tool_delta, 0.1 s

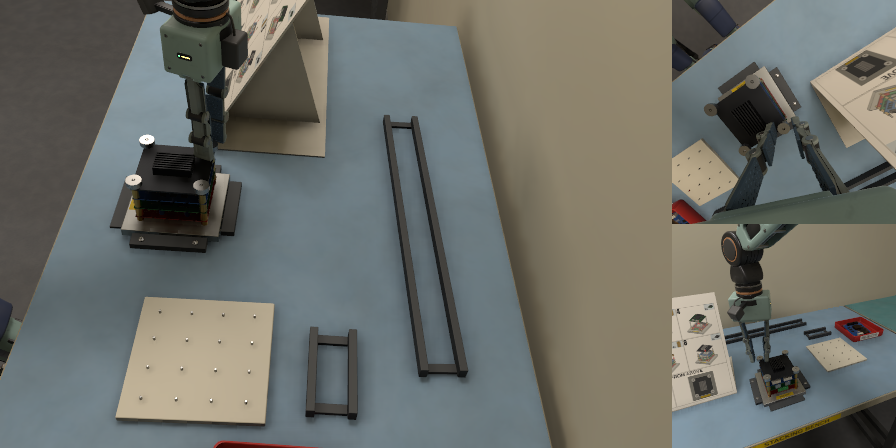R -119 576 683, 0 100 0, 31 0 95, 28. Base. Camera 675, 7 73 68, 100 -9 0

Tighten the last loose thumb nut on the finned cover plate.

R500500500500500454500 B500500500
